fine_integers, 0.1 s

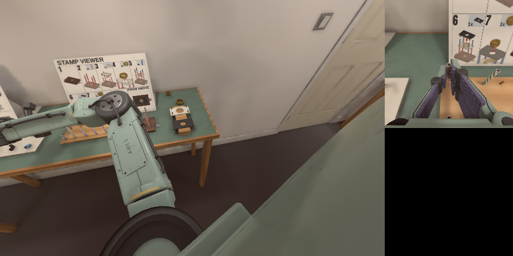R 936 203 79, 78 -31 -55, -37 -93 0, 6. Base. Camera 221 -45 514, 56 -38 -74, -56 -83 0
93644,20287,7893,25678,-4966,13892,643,0,0,0

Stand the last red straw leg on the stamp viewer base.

93603,20319,8130,25689,-4965,13900,0,15,14,0
